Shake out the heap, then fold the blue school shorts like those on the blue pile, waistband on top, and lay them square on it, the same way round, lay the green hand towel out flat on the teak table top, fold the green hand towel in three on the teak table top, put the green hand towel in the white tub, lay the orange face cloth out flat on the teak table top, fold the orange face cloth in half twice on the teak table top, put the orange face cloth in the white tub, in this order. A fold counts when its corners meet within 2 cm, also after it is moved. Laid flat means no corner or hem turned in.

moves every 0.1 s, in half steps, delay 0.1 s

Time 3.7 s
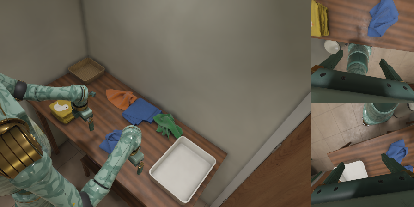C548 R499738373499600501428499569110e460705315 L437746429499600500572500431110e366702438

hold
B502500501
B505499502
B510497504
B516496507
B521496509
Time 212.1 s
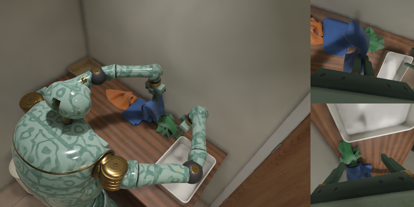C548 R562759436473594521439500421108e562716354 L532751483518598500579486440009e451699469

hold
hold
hold
hold
hold
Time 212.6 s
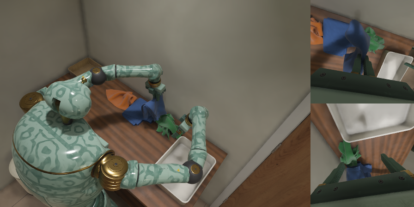C548 R562759436473594521439500421108e562716354 L532751483518598500579486440009e451699469

hold
hold
hold
hold
hold
hold
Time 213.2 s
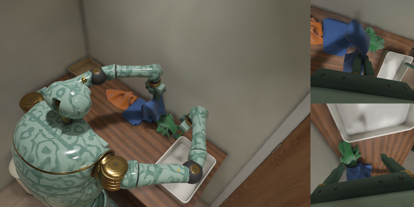C548 R562759436473594521439500421108e562716354 L532751483518598500579486440009e451699469

hold
hold
hold
hold
hold
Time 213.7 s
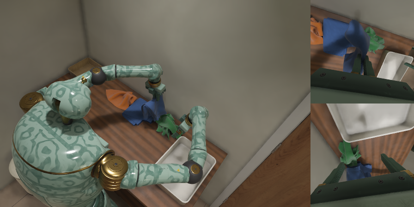C548 R562759436473594521439500421108e562716354 L532751483518598500579486440009e451699469

hold
L500508500
L502520500
L504526499500500498500
L502528500
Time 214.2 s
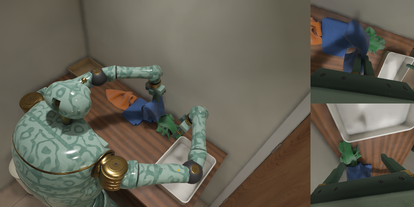C548 R563759436473594521439500421108e562716354 L532755483518598499579485441009e451701468

L500532500497500496500
L496536501497502496500
L493540505495502497500
L487544508495500495500
L483538511495500495500
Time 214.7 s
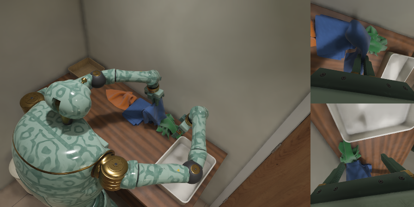C548 R563759436473594521439500421108e562716354 L531766484521598496578481441009e448707472

L480534515495500495500e478514526
L480526515495500497500
L476518516495500497500
L472514518495502497500
L471510521
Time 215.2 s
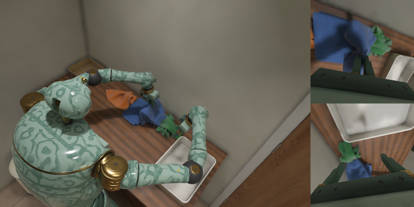C548 R563759436473594521439500421108e562716354 L525773489525597492577475441009e441711479

L469508521496500499500
L470506519
L470502519498500498500
L476500516498500498500
L485498510
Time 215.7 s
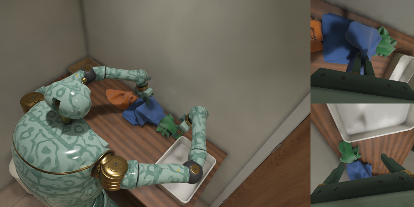C548 R562759436473594521439500421108e562716354 L518775494526596489576473442009e433712485

L494498503
hold
hold
hold
hold
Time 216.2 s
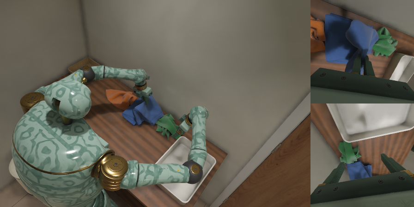C548 R562759436473594521439500421108e562716354 L517775494526596489576473442009e432712485

hold
hold
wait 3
L491504505498500498500
L482510513497500496500
L476514516495500495500
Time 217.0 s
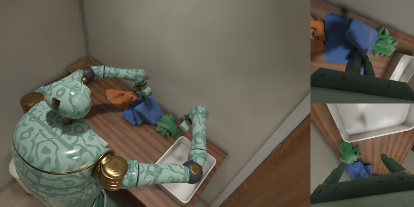C548 R563759436473594521439500421108e562716354 L516776495527596488576472442009e430713487

L472516518495500495500
L472520518495500495500
L471524521495500495500
L471528521493500495500
L471530521491500493500
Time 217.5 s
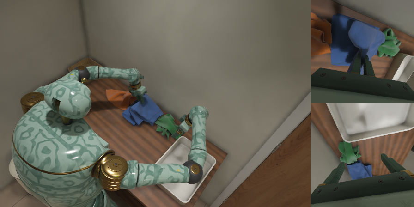C548 R562759436473594521439500421108e562716354 L509781501531594484575465443009e422719490

L473534520491500493500
L473536520491500493500
L474534516491500493500
L476534516491500493500
L480532513493500493500
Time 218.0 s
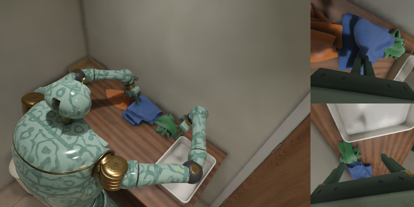C548 R562759436473594521439500421108e562716354 L502791506537590475572456447009e416727491

L483532511493500493500
L485528510493500493500
L489522508495500495500
L492512503
hold
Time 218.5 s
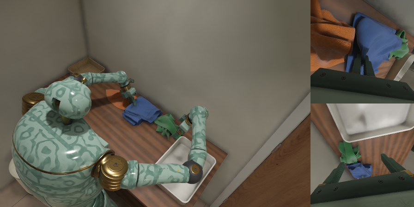C548 R562759436473594521439500421108e562716354 L498799509542586470569448450009e415732489

hold
hold
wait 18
L498498500500500500510
L498496502500500500517
L496496503
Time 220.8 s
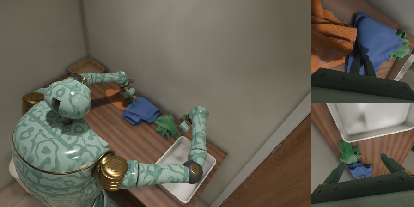C548 R562759436473594521439500421108e562716354 L497799509542586470569448450026e414732489

L496496501
L492494503
L493492505
L494494503
L498496500
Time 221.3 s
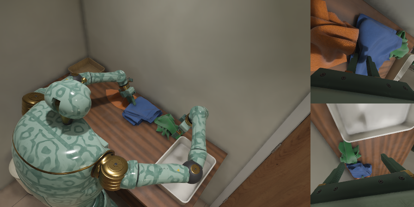C548 R562759436473594521439500421108e562716354 L496798510542586470569448450026e413731490

hold
hold
hold
L487492508e491490507
L476482516
L474472518502500500500
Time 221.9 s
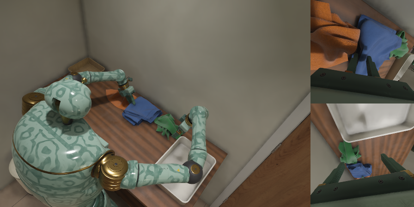C548 R563759436473594521439500421108e562716354 L494796512542586470569449450026e411729491

L478466513504502501509
L481456507509502505500
L484448500511500508512
L487444494514500512500
L492444487516500514517
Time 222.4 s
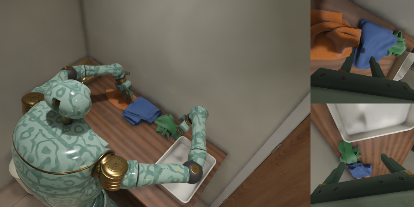C548 R562759436473594521439500421108e562716354 L489783513537590478572457445046e404721495

L504448475517500516500
L517448463517502516517
L527454451515502518500e536448497
L532462447515502518513
L534470446515500516500
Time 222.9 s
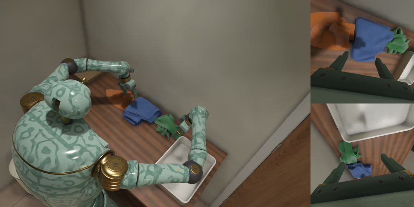C548 R562759436473594521439500421108e562716354 L494771503522597493576478439093e411708495

L532482447514500514507
L529488449512500512500
L527492453510500511506
L526496456507500509500
L524496458507500509504
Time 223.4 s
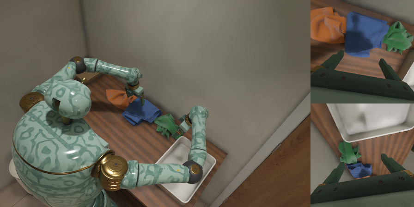C548 R562759436473594521439500421108e562716354 L502768490511599503578493438106e424702490

L521498463507500509500
L519498467507500505500
L511498480
L503498493500500502500
hold
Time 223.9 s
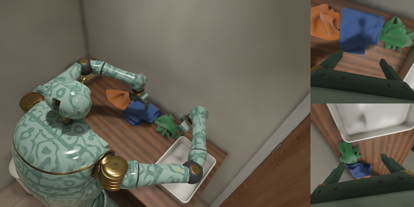C548 R562759436473594521439500421108e562716354 L506767483506599508578500438110e431700486

hold
hold
R484508500502504502500 L498500498
R468516503505508503500
R458522504507510505500
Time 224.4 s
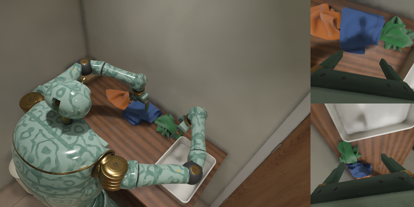C548 R559760437472593523436500423108e562717353 L506767483506600508578500438110e431700486

R454526505507510507500
R451528507507512509500
R445530512507514509500
R444534515509514509500
R442536517509514509500
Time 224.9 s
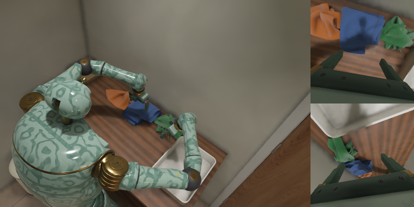C548 R545769440469589533428500431108e561723349 L506767483506600508578500438110e431700486

R442538519509516509500
R443540523511516508500
R441540527511516506500
R441540527511516506497
R445540526511514506500
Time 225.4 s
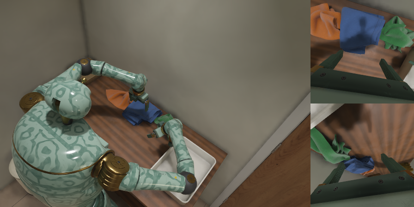C548 R530780446469583546418501443105e558732349 L506767483506600508578500438110e431700486

R446540528511514506500
R450536528509514505500
R453534525509514505496
R457534525509512505500
R461530524507512505500
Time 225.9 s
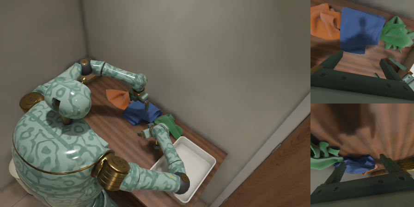C548 R516790454471577557411501454101e553743353 L506767483506599508578500438110e431700486

R467526521507510503500
R472522518507508503500
R483512511
R494504503
hold
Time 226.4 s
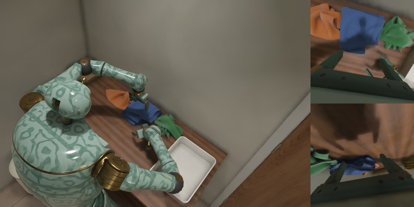C548 R511795458473574561409500459101e549749356 L506767483506599508578500438110e431700486

hold
hold
R500498500503500493497
R500496500506498485494
R496494503509496480500
R496492503509496480497
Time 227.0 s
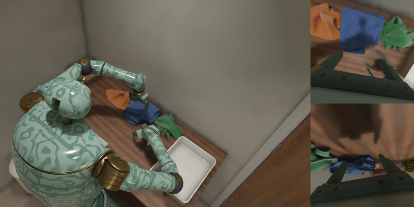C548 R510795458479574564410510458095e549750356 L506767483506600508578500438110e431700486

R496492503511494478500
R495494505511494476497
R493494507512494474500
R493492507512494472496
R491492509514494472500
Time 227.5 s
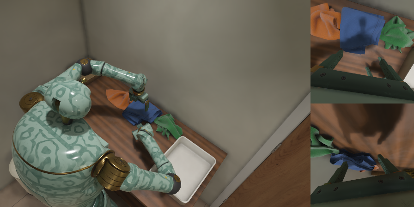C548 R509793460492570571418535455085e546753356 L506767483506600508578500438110e431700486

R492494511514494470496
R492494511514492470500
R490494512514492470500
R490496512511496468500
R490496514507500467500
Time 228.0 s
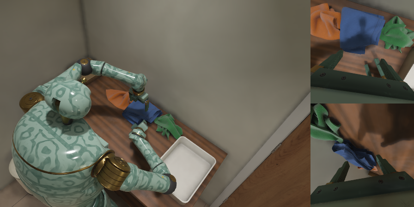C548 R507792463506561579435562457081e541758358 L506767483506600508578500438110e431700486

R491494518505502465500
R487494520503502465500e475514536
R487496522503502467500
R487496524503502469500
R487496522502500471500
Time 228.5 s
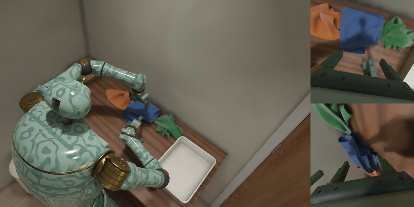C548 R504791469526553581457581460081e534762368 L506767483506599508578500438110e431700486

R487496522502500471500
R489496522504502473500
R489498520503502477500
R491498518501500480500
R492498517501500482500
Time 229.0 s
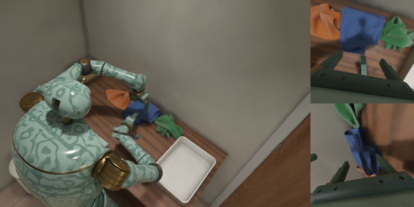C548 R501790475538544581477590462081e527764375 L506767483506599508578500438110e431700486

R495498509502500490500
R498498502
R500500498500500500500
hold
R500500500
R503500510
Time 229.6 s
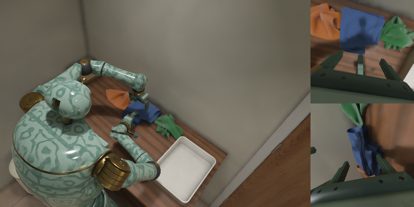C548 R500790477540542582481591462081e526765377 L506767483506599508578500438110e431700486

R509498517
R511498521
R513500522
R513498518498500500500
R510496515
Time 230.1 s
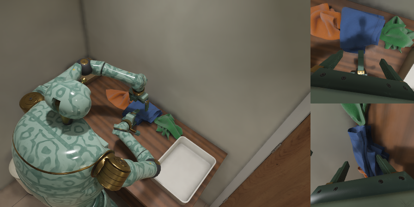C548 R504790482540542581481591462081e526763380 L506767484506599508578500438110e431700486

R508486511
R505476507
R503474504e507488509
R502476502
R500484500
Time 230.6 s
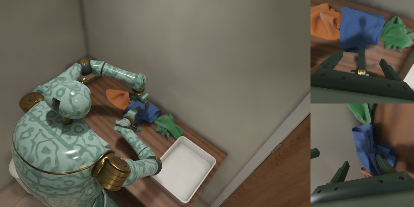C548 R505785484540543581481590462081e527760382 L506767483506599508578500438110e431700486

R500494500
hold
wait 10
R505504505
R510508511
R507514509502500500500
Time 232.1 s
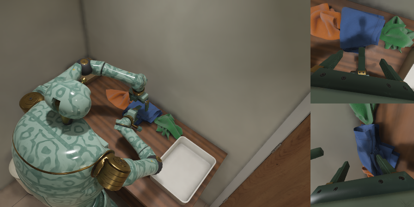C548 R506785485540543581481590462081e528760383 L506767483506599508578500438110e431700486

R503518506
R500520502
R500518500
R498512498
hold
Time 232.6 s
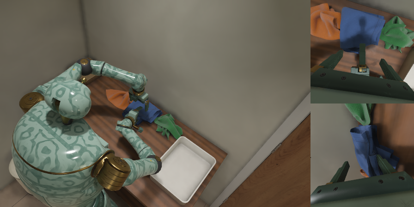C548 R507790486540542581481591463081e527760382 L506767483506599508578500438110e431700486

hold
R500502500
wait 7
R497504496
R497502494
R495502493
R495504491
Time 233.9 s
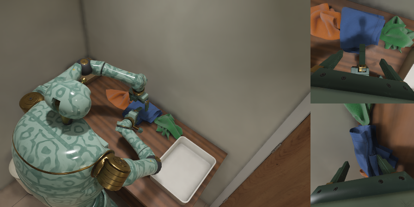C548 R507790486540541582482591463081e526761382 L506767483506599508578500438110e431700486

R494504489
R494502487
R494504487
R494504489
R494504489
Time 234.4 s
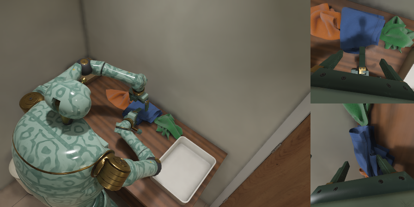C548 R505790484540541582482591463080e526762380 L506767483506599508578500438110e431700486

R494504489
R494504489
R495504491
hold
hold
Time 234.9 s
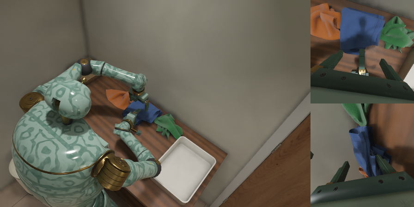C548 R504790482540541582482591463081e526763379 L506767483506599508578500438110e431700486

hold
R497496496496500503500
R498488498
R501482504
R501478508498500500500
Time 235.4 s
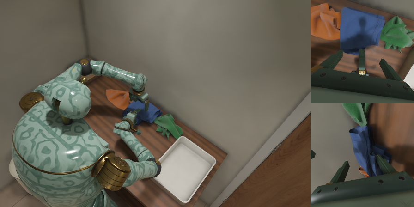C548 R504788482540543581481590462081e526762380 L506767483506599508578500438110e431700486

R503480508
R503484508
R503490504
hold
hold
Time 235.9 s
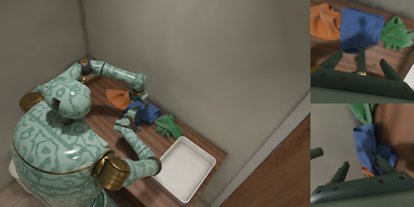C548 R505785483540543581481590461081e527761381 L506767483506599508578500438110e431700486

hold
R505504505
R507508509502500498500
R505512509
R503516506502500500500
R502518502
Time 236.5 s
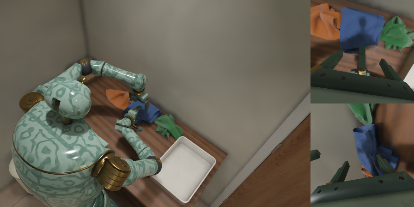C548 R506787485540542581481591462081e526761382 L506767483506599508578500438110e431700486

R500516498
R500510498
hold
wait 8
R498502498
R497502496
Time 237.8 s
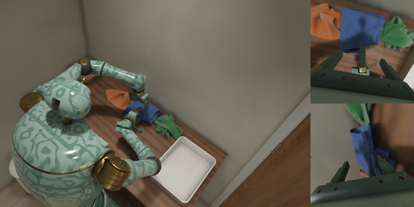C548 R507790485540542581482591463081e526762381 L506767483506599508578500438110e431700486

R497502492
R497502490
R496502488
R496502488
R496502488
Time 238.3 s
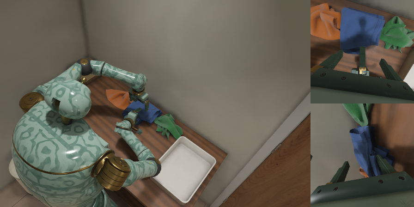C548 R506790483540542581481591463081e526762380 L506767483506599508578500438110e431700486

R496502488
R496502488
R496502488
R496502488
R497502490
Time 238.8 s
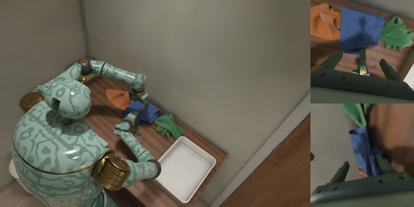C548 R505790481540542582481591463081e526763378 L506767483506599508578500438110e431700486

R497502490
R497500492
R499500494
hold
R500500498
hold
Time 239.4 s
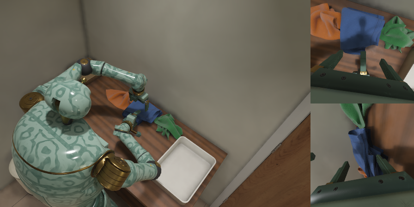C548 R504791479540542581481591462081e526764377 L506767483506599508578500438110e431700486

hold
R487498482
R475498465498500500496
R477498469501504508500
R485498480504510516494
R490500487507512519500
